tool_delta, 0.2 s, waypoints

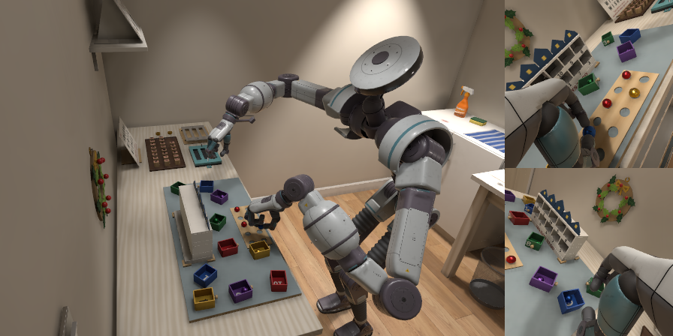R -121 757 1374, -9 99 -11, -65 -14 -74, 18, tips 24 32 133, 25 85 135, 9 55 92. L 71 844 1002, -3 100 1, 98 3 -20, 6, tips 24 -38 133, 27 -74 135, 9 -55 81. Base. Camera 909, 3 51 86, 100 -5 0

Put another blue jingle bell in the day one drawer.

R501500500500500500499t500500500i501500499m500500500 L439508490500500500494t500496499i501503499m500500498 B500500500
